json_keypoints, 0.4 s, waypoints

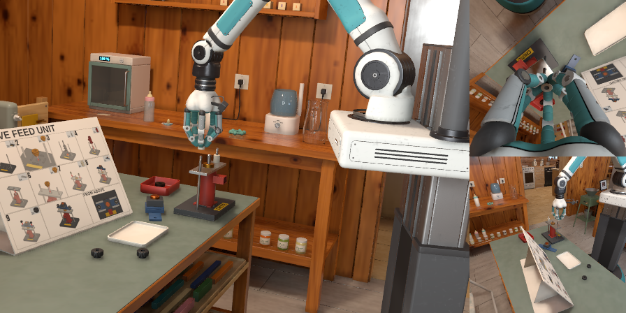R 506 -246 228, 0 1 -100, 97 -26 0, 13, tips 0 -16 146, 12 -5 146, 7 11 146, -8 12 146, -15 -5 146. Camera 313 1421 565, 6 -97 -22, -99 -7 8
{"arm": {"points": [505.9, -246.6, 347.5, 490.1, -241.8, 227.5, 521.6, -250.3, 227.5], "thumb": [0.0, -15.5, 145.6], "index": [12.4, -4.8, 146.0], "middle": [7.2, 10.7, 146.0], "ring": [-8.2, 11.9, 146.0], "little": [-15.3, -4.9, 145.8]}}

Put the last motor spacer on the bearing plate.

{"arm": {"points": [506.9, -258.7, 337.6, 497.0, -255.9, 217.6, 516.6, -261.1, 217.6], "thumb": [0.0, -1.0, 137.0], "index": [-6.6, 4.2, 132.0], "middle": [-4.2, -7.3, 132.6], "ring": [1.8, -8.1, 132.0], "little": [6.6, 1.4, 131.8]}}
